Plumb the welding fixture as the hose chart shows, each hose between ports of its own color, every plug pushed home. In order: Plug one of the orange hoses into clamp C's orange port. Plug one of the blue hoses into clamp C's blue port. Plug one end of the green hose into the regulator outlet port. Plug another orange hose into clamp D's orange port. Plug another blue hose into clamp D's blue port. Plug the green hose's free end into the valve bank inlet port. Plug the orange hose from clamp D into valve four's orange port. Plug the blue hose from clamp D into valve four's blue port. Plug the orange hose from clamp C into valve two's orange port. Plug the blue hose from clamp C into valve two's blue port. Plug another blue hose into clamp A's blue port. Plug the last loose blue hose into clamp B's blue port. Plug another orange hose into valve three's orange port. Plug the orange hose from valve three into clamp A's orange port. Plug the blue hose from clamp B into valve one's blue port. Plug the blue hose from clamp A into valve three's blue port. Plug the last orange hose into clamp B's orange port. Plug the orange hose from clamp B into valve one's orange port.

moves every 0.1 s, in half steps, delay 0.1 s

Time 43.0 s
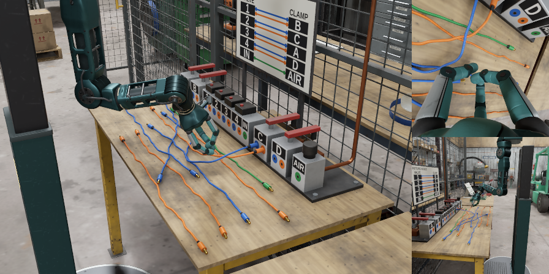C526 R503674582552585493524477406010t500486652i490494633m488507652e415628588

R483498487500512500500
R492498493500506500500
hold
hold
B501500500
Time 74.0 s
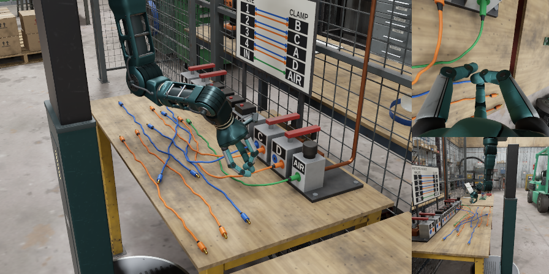C526 R530674547546585473492474404010t500486653i490494633m488507653e455620590

R479508471498538499500
R481510472499538498500
R483514474501538498500
R483520474500538500500
R484524475498538499500
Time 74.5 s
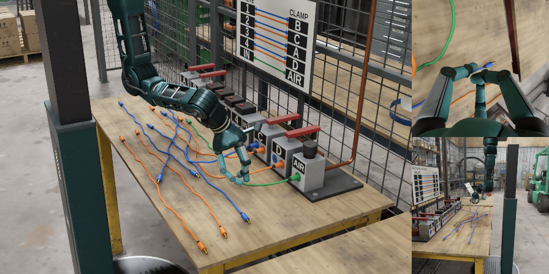C526 R525677539534584458458474413010t500486653i490494633m488507653e451621594

R488526478498536499500
R489526480500532500500
R492524483500524500500
R496522486498518499500
R498518491498512499500
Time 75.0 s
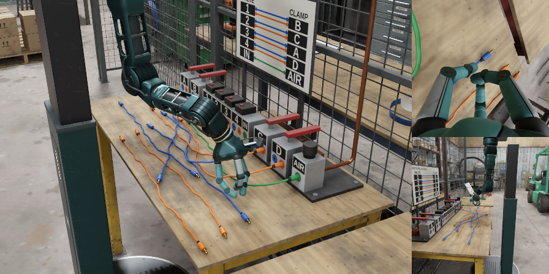C526 R522684533520584450435473429010t500486653i490494633m488507653e450621594

R500512494500506500500
hold
hold
hold
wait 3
R502506492500498500500
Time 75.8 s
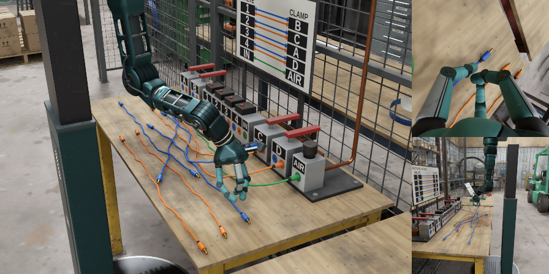C526 R521686532518584449432473432010t500486653i490494633m488507653e451621593

R505510483500496500500
R507516475500494500500
R507522475500492500500
R506528481499494502500
R504530487
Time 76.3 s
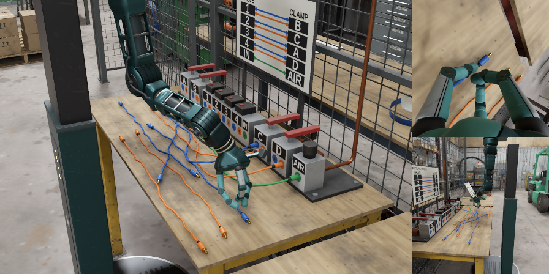C526 R523690528520584450435473429010t500486653i490494633m488507653e454620589

R502524494500498500500
R501514498
Rm499500500
Rt500498501
Rt500497501m498501500
